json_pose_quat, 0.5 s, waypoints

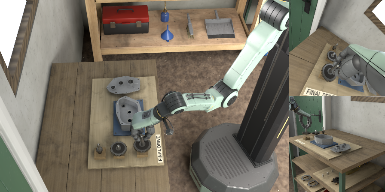R 707 93 137, 0 0 -100, 88 -48 0, 5, tips 20 45 148, 28 73 150, 5 65 150, -16 65 146. Camera 1005 838 1371, -24 -59 -77, -93 38 0
{"arm": {"position": [0.707, 0.093, 0.137], "rotation": [0.000, 0.861, 0.508, 0.000], "gripper": 0.005, "thumb": [0.020, 0.045, 0.148], "index": [0.028, 0.073, 0.150], "middle": [0.005, 0.065, 0.150], "ring": [-0.016, 0.065, 0.146]}}

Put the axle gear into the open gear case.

{"arm": {"position": [0.704, 0.008, 0.181], "rotation": [0.008, 0.861, 0.508, 0.007], "gripper": 0.000, "thumb": [0.021, 0.064, 0.141], "index": [0.027, 0.059, 0.145], "middle": [0.005, 0.059, 0.147]}}
